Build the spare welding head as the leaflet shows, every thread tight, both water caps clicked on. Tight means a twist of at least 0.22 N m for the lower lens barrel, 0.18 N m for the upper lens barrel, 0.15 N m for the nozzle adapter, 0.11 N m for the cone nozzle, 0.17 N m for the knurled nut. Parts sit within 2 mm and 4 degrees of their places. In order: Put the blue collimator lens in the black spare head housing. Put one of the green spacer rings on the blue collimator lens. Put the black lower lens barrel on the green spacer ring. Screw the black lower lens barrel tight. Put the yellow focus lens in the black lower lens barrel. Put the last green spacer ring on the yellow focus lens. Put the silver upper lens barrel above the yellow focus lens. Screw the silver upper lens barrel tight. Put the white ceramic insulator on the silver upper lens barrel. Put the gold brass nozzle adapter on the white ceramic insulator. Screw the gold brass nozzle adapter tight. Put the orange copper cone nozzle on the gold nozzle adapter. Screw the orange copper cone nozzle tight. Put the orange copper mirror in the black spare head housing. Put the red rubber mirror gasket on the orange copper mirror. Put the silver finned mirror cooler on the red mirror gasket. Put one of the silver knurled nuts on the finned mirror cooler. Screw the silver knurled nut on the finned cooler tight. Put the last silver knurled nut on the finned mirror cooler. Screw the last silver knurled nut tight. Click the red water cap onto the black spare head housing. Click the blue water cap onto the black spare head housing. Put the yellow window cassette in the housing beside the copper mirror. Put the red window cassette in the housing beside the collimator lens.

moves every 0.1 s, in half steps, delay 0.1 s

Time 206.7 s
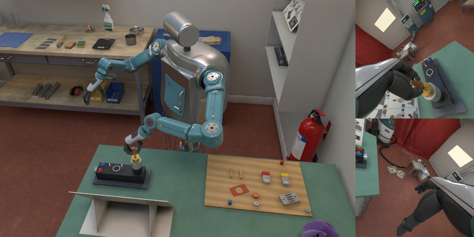C540 R368762608500600500417500444096t515488623i521606624m504606625e414746682 L436769506500600500599500515016t515468624i524437625m506438625e527718480

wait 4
L500500500
hold
Li498509498m500506498
hold
L500502500
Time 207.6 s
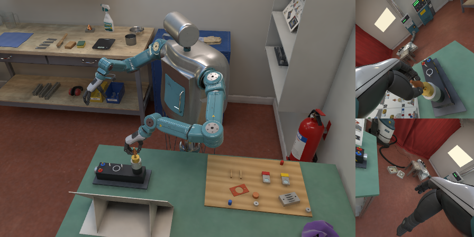C540 R368762608500600500417500444096t515488623i521606624m504606625e414746682 L436769506500600500599500515016t515468624i524437625m506438625e527718480

L500512500
L500522500
L498522499
L498516499
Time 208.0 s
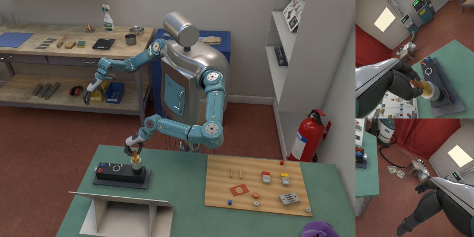C540 R368762608500600500417500444096t515488623i521606624m504606625e414746682 L436772506500600500599500515016t515468624i524437626m506438625e527719480

L500514500
L500512500
L500508500
hold
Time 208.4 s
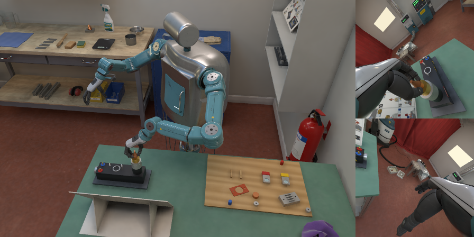C540 R368762608500600500417500444096t515488623i521606624m504606625e414746682 L436775506500600500599500515016t515468624i524437625m506438625e527721481

hold
L500502500500522497500
L502502501500548497500e505478494
L503504500501566498500
L501504498501574498500
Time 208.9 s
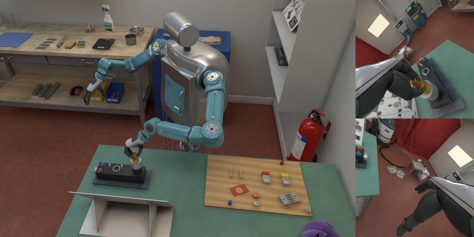C540 R368762608500600500417500444096t515488623i521606624m504606625e414746682 L436775506500600499600500498016t515468624i524437625m506438625e528719480

L501502498500578500500
L501502498500582500500
L501502498501584498500
L501502498501592498500
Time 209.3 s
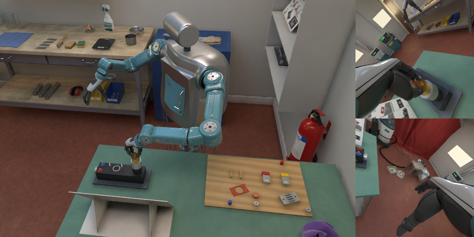C540 R368762608500600500417500444096t515488623i521606624m504606625e414746682 L436775506500600499584500445016t515468624i524437626m506438625e524717480

L501502498500600500500e419506523
L500502500500604500500
L500502500498604499500
L500502500498604499500e398488550
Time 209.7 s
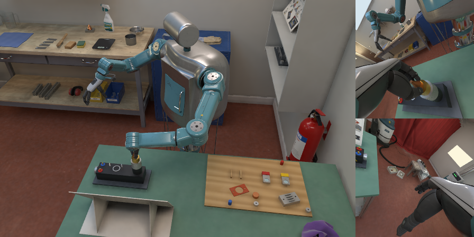C540 R368762608500600500417500444096t515488623i521606624m504606625e414746682 L435775506500600500528500404016t515468624i524437626m506437625e509719485

L501502498498606499500
L501502498497606500500
L501500498497600500500e426482559
L501500498498566499500
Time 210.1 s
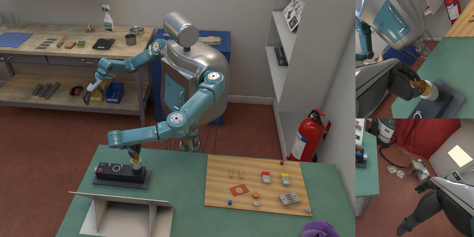C540 R368762608500600500417500444096t515488623i521606624m504606625e414746682 L435775506500600501453501412016t515468624i524437625m506438625e488717497

hold
hold
L501500498497500500500
hold
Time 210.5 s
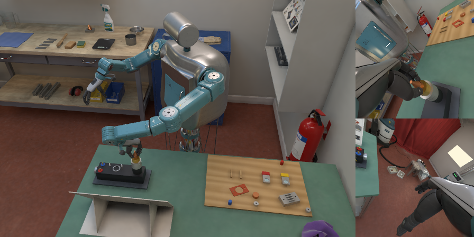C540 R368762608500600500417500444096t515488623i521606624m504606625e414746682 L435775506501600501430501429016t515468624i524437625m506438625e482715502

L500500500500500500500
hold
hold
hold
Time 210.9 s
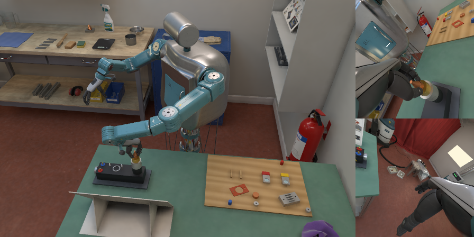C540 R368762608500600500417500444096t515488623i521606624m504606625e414746682 L435775506501600501429501429016t515468624i524437625m506438625e482715503

L500500500500500500500
hold
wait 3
L501500498499496502500t501493498i499504498m500503499
L503500500497492500500t500501500i500501500m500501500
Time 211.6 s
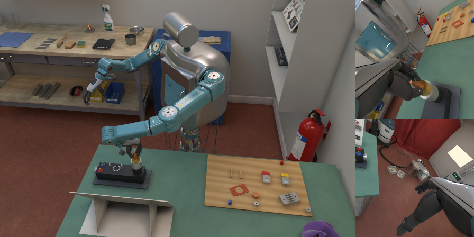C540 R368762608500600500417500444096t515488623i521606624m504606625e414746682 L435775506501600501429501429016t515468624i524437625m506438625e481715503

L503502500497486500500i500499500m500499500
L500502500500476500500t500501500i500498500m500498500
L500502500500448500500t501501500i500497500m500497500
L500502500500420500500t501502500i500497500m500497500
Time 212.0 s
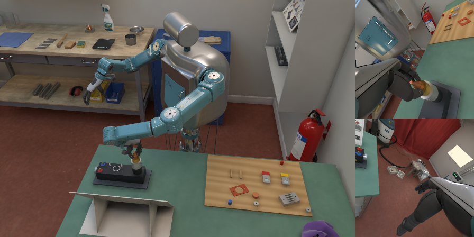C540 R368762608500600500417500444096t515488623i521606624m504606625e414746682 L435775506501600500437500422020t514471624i524436625m506437625e484716501

L501500498499402502500t501503500i500497500m500497500e586508438
L501498498499392502500
L502498501502388501500t500501500
L500498500502388501500m500499500e605500453
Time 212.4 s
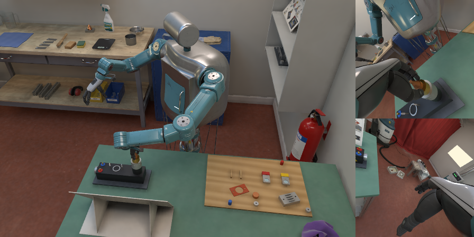C540 R368762608500600500417500444096t515488623i521606624m504606625e414746682 L435775506501600498499498400026t515474624i524433625m506433625e500718489

L500498500502392501500
L500498500500394503500
L500498500500404503500e565476482
L500498503500414503500
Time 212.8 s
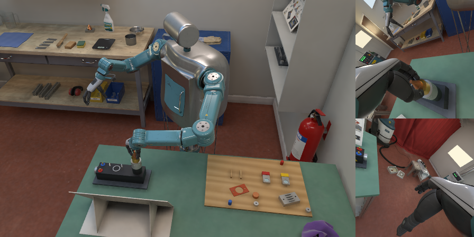C540 R368762608500600500417500444096t515488623i521606624m504606625e414747682 L435775506502600499571498430027t515474624i524432625m506432625e520717481

L500500503500420503500
L500500503502420501500e520506498
L499500502502420501500
L498500499500414500500
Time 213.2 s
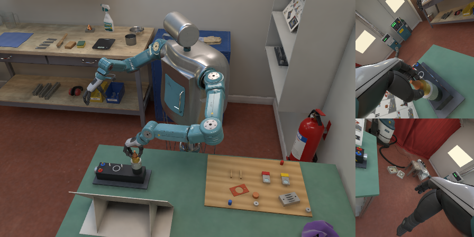C540 R368762608500600500417500444096t515488623i521606624m504606625e414746682 L436775506501600500599499483027t515474624i524432625m506432625e527714479

L497500500499402502500
L497498500499392502500
L498498499499388502500
L498500499497388500500e412528535
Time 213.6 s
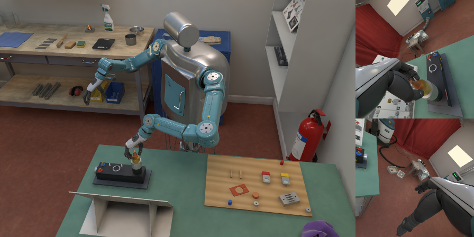C540 R368762608500600500417500444096t515488623i521606624m504606625e414746682 L436775506501600501586499550027t515474624i524432625m506432625e520720482

L500502500498388499500
L500500503498410499500
L500500503498452499500
hold
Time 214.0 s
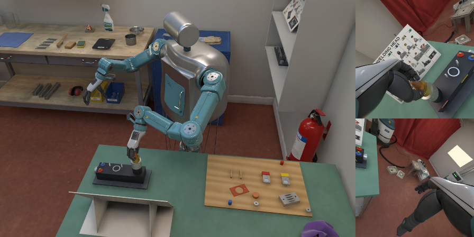C540 R368762608500600500417500444096t515488623i521606624m504606625e414746682 L435775506499600500528500596027t515474624i524432625m506432625e504726490

hold
hold
L500500500501502498500t500495500i500505500m500505500
L500500500501506498500
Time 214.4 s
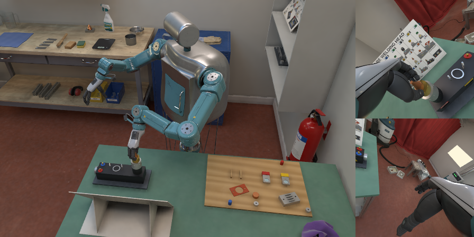C540 R368762608500600500417500444096t515488623i521606624m504606625e414746682 L435775506500600500521500598027t515474624i524432625m506432625e502727491

L501500498500514500500i500505500m500505500
L501500498500524500500t500501500i500505500m500505500
L498500499500552500500i500505500m501500500e538480474
L498502499500580500500t500496499i499501499m500501499
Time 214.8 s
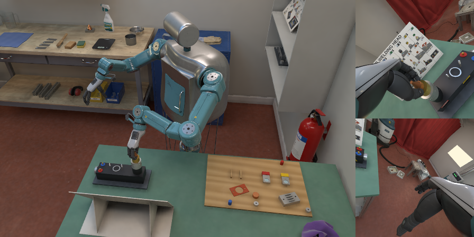C540 R368762608500600500417500444096t515488623i521606624m504606625e414746682 L435775506500600500531500595020t516472625i524437626m506437626e504726489

L503502500500598500500t500488497i499502498m500503498
L503500500500606500500t501482495i499505498m500507497e584468467
L502500501502610501500t501483495i499507498
L500500500503606500500t500485496i499508498
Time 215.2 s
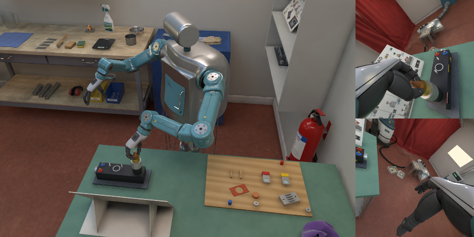C540 R368762608500600500417500444096t515488623i521606624m504606625e414746682 L435775506501600499583500555017t516470624i524437625m506438625e519720482

L500500500503594500500t500486496e530458488
L500500500502582501500m499507497e507448491
L500500500502576501500
L501500498503574500500e484484501
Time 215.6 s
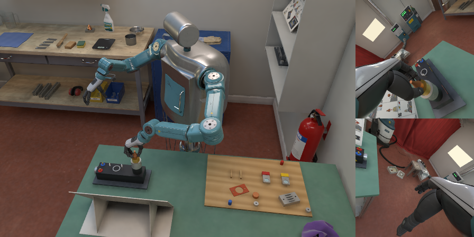C540 R368762608500600500417500444096t515488623i521606624m504606625e414746682 L435775506501600499599499489016t516469624i525438625m506438625e526712479

L500500497500572500500
L498500499500574500500
L500500500500586500500
L500500500500600500500
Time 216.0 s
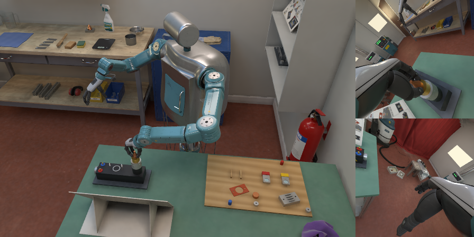C540 R368762608500600500417500444096t515488623i521606624m504606625e414746682 L435775506501600499580499440016t516469624i525438625m506438625e521711480

L500500500500606500500e414514529
L500500500500610500500
L500500500500612500500
L500500500500610500500
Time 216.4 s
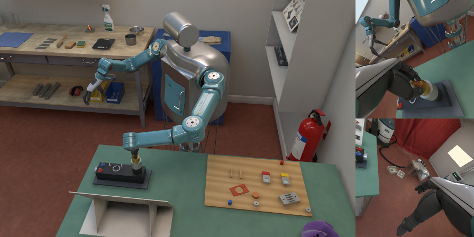C540 R368762608500600500417500444096t515488623i521606624m504606625e414746682 L435775506500600500516500401016t516469624i525438625m506438625e505715486

L500500500498610499500e402490568
L502500501498608499500t499487496i498508498
L500498500498574499500
L501498498498532499500
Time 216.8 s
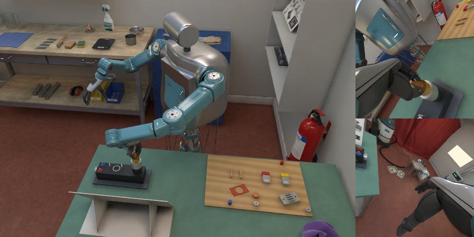C540 R368762608500600500417500444096t515488623i521606624m504606625e414746681 L435775506500600501440501420016t516469624i524438625m506439625e485715499

hold
Lt498490497i499506498m501505498
L500500500497500500500t499492498i499505499m501504499
L500500500497498500500t500496499i500502499m500502499
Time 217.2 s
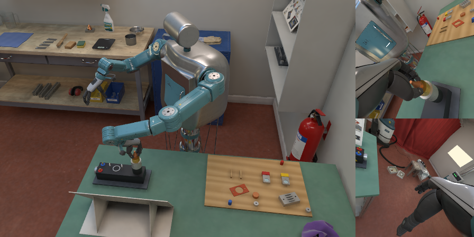C540 R368762608500600500417500444096t515488623i521606624m504606625e414746682 L435775506500600501430501429016t515469624i524438625m506439625e482714502

L501500498499494502500t501500500i500499500m499500500
L501500498500488500500t501501500m499499500
L500500500500480500500t500501500i500498500m500498500
L500500500500454500500t500502500i500498500m500498500
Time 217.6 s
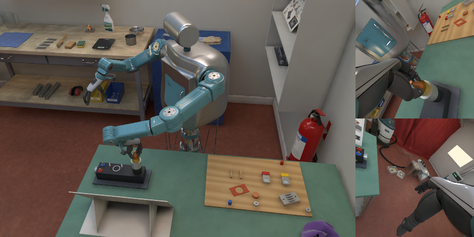C540 R368762608500600500417500444096t515488623i521606624m504606625e414746682 L435775506500600500433500426019t515471624i524437626m505437625e483714501

L500500500500424500500t500503500i499496500m500497500e557502453
L501500498500404500500t500503500
L501500498500394500500i500497500
L500500500502390501500m501499500e604498441
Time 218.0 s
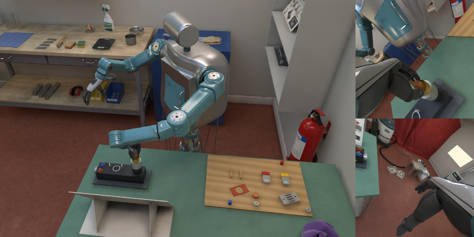C540 R368762608500600500417500444096t515488623i521606624m504606625e414746682 L435775506501600499476499403025t515474624i524434626m505434625e493715492

L500500500502390501500i500499500m501499500
L502498501502394501500
L502500501500400503500m500499500
L500500500499408502500e563472481
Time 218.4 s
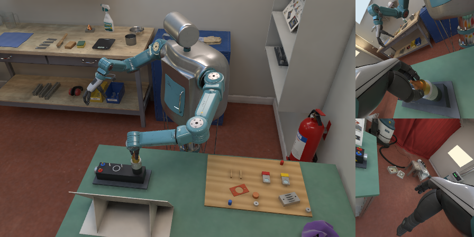C540 R368762608500600500417500444096t515488623i521606624m504606625e414746682 L435775506501600499552499415027t515475624i524432626m506433625e514714482

L500500500500418503500
L500498503502426501500
L500500503502430501500
L500500500502428501500
